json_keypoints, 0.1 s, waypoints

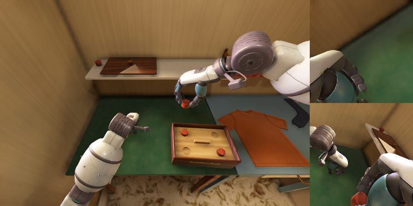R 538 -133 335, 1 1 -100, 55 83 2, 26, tips 21 34 153, 30 81 155, 5 79 155. L 580 117 50, 1 0 -100, -100 -5 -1, 17, tips 21 -39 153, 30 -76 154, 6 -77 154. Base. Head 0 46. Camera 187 0 683, 70 0 -72, 0 -100 0
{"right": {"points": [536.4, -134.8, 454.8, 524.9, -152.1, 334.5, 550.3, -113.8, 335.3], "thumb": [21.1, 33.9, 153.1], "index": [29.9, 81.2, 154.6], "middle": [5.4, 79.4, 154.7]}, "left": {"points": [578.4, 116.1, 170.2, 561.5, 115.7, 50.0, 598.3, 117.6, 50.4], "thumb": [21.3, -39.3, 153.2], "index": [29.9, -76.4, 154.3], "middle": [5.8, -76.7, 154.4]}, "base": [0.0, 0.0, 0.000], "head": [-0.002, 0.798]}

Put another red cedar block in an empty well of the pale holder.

{"right": {"points": [487.3, -164.9, 394.8, 480.9, -177.6, 274.6, 494.1, -148.2, 275.1], "thumb": [22.0, 45.7, 150.5], "index": [29.6, 73.2, 152.6], "middle": [6.4, 76.1, 153.5]}, "left": {"points": [578.0, 116.5, 170.1, 562.2, 115.8, 49.7, 599.9, 117.8, 50.6], "thumb": [21.3, -39.3, 153.3], "index": [29.9, -76.2, 154.6], "middle": [5.8, -76.6, 154.7]}, "base": [-0.2, 0.0, 0.000], "head": [-0.005, 0.799]}
